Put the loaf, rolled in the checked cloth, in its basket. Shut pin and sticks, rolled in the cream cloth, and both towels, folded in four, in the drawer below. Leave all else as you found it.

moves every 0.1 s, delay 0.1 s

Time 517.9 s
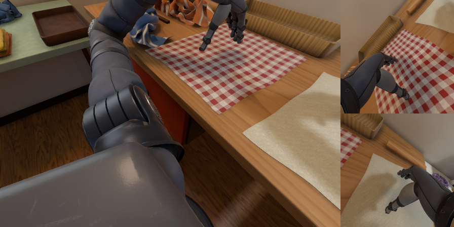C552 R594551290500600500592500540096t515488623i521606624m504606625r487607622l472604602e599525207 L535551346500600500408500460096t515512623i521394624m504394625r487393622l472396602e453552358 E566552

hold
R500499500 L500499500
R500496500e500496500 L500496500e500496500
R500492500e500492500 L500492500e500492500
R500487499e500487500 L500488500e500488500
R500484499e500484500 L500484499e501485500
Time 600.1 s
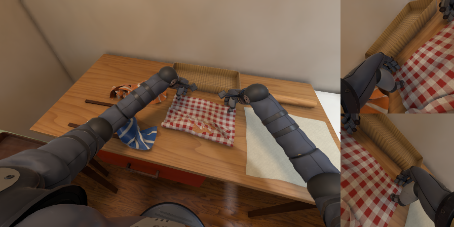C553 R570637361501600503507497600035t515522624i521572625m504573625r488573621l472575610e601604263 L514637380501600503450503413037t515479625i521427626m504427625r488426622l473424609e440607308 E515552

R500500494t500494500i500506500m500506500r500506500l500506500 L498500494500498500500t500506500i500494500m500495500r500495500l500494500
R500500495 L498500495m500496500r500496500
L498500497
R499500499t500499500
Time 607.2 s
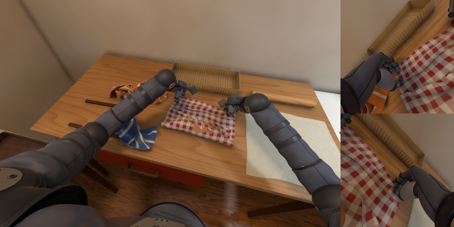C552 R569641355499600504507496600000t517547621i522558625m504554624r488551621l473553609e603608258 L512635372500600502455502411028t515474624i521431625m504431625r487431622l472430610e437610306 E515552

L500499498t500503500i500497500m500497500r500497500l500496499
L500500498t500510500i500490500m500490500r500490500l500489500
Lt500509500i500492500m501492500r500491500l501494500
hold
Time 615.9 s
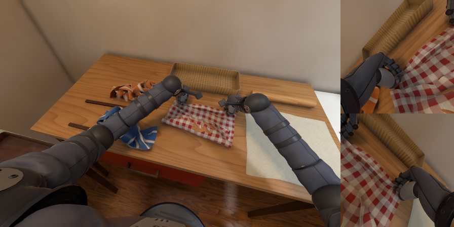C552 R569641355499600504507496600000t517547621i522558626m504554624r488551621l473553609e603608258 L516641372500600501457501410003t516459622i521442624m504439625r487442622l473440609e441612305 E515552

L501503500r500502500l500502500
Lt502485493i499511496m500504499
Lr500501500l500501500
L500503501t502485494i499512496m500503500r500501500l500501500
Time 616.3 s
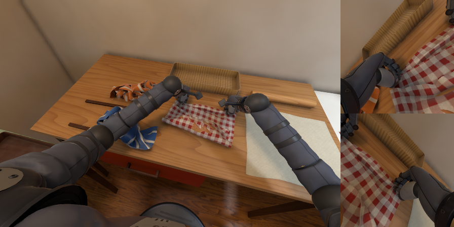C552 R569641355500600504507496600000t517547621i522558626m504554624r488551621l473553609e603608258 L517641372501600501457502410000t516454620i521443624m504444623r487444622l473443609e441612305 E515552

Lt502485493i499513495r500502500l500502500
Lt502485493i499514495m500504499
Lt502484493r500502500l500502500
Li499515495
Lm501504498
Lt502483492i498516494m501505498r500501500l500501500
Lr500502500
R500506499 Ll500501500
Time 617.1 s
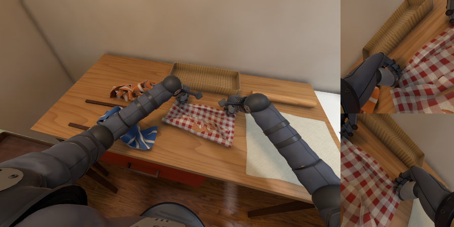C552 R569641355500600504507496600000t517547621i522558626m504554624r488551621l473553609e603608258 L517641372501600502457502410000t516454621i522443625m504446624r487448622l473446609e441612305 E515552

R500503499 L500501501l500501500
R500500499 L499498500500501500500
R500494499 L499494500
R500487498499500499500 L499489499501501500500m500505498
R500483498 L498486498501502500500t503482491
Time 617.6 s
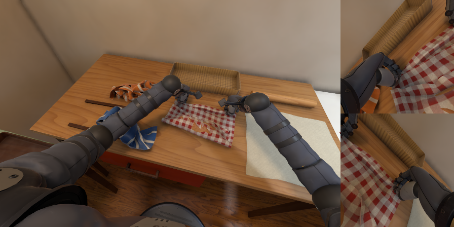C553 R569640354500600503507497600000t517547621i522558626m504554623r488551621l473553609e603607257 L516640371501600501456502410000t515454621i521443626m504446624r487449622l473447609e440611304 E515552

R499483497 L498486497
R499484497 L498488497501502500500
R498484497 L498489496501502499500l500501500
R498485495500501500500 L497489495500502499500
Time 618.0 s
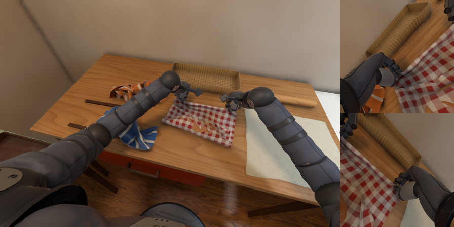C552 R569633353500600503506497600000t517547620i522558626m504554623r488551621l473553609e605605259 L515634370501600503454503411000t515453621i521443626m504446624r487449622l473447609e439610305 E515552

R497485494501501500500 L497488494500502500500i499516493
R497486492501501500500 L496488493501502500500
R496486491501501500500 L496489492501502499500
R495486490 L496490491501502499500
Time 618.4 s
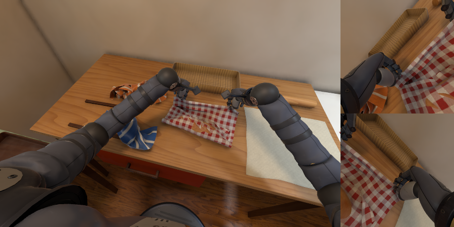C552 R568627351500600503508496600000t517547621i522558626m504554623r488551621l473553609e606604259 L514629368502600504451504413000t516453621i523443626m504446624r487449622l473448609e437610306 E515552

R495487489501501499500 L495490491501502500500
R495487489 L495491491500502500500
R494489488500501500500 L495492491500502500500
R494490489501501500500 L495494491501502500500
